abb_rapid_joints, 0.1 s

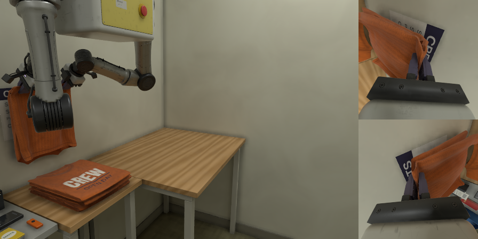R joints 16 32 -63 134 -17 -92 -24, 377 -110 1208, 77 -1 -64, -64 1 -77, 7. L joints -10 4 -34 132 -27 -78 -63, 379 83 1208, 77 -1 -64, 64 -1 77, 7. Torso joints 690. Base. Camera -604 686 1302, 43 -88 -21, -90 -44 1
T_ROB_R: MoveAbsJ [16.5,31.9,-62.6,134.5,-17.1,-92.4,-24.1], vmax, fine, tool0;
T_ROB_R: g_MoveTo 7.5;
T_ROB_L: MoveAbsJ [-10.0,4.3,-33.8,132.5,-27.0,-77.6,-62.7], vmax, fine, tool0;
T_ROB_L: g_MoveTo 7.5;
Set_torso [689.6];
Set_base [0.0,0.0,0.0];

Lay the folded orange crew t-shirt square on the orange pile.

T_ROB_R: MoveAbsJ [16.6,32.0,-62.6,134.7,-17.0,-92.5,-24.2], vmax, fine, tool0;
T_ROB_R: g_MoveTo 4.0;
T_ROB_L: MoveAbsJ [-10.0,4.3,-33.8,132.7,-27.0,-77.8,-62.7], vmax, fine, tool0;
T_ROB_L: g_MoveTo 0.0;
Set_torso [663.4];
